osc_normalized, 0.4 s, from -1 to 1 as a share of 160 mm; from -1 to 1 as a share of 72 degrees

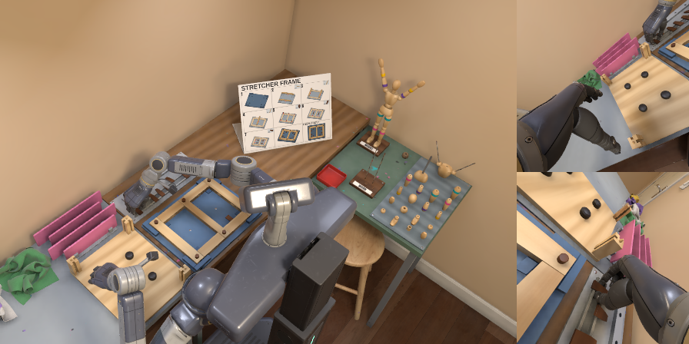R 633 15 11, 18 -1 -98, 1 100 -1, 4, tips 15 32 124, 16 59 126, 6 44 72, -10 41 64, -21 39 58. L 348 322 202, 0 0 -100, -100 0 0, 96, tips 15 12 123, 21 -106 124, 4 -106 125, -13 -107 122, -28 -104 102. Base. Camera -335 659 1571, 37 -54 -76, -76 -64 9

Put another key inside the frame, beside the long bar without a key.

[0.000, 0.004, 0.032, 0.000, 0.000, 0.000, 1.00, 0.000, -0.006, -0.001, -0.002, 0.009, 0.001, 0.001, 0.002, -0.025, 0.001, -0.001, -0.024, 0.001, 0.000, -0.016, 0.000, 0.000, 0.000, 0.000, 0.000, 0.000, -1.00, 0.000, 0.000, 0.000, 0.000, 0.000, 0.000, 0.000, 0.000, 0.000, 0.000, 0.000, 0.000, 0.000, 0.000, 0.000, 0.000, 0.000, 0.000]
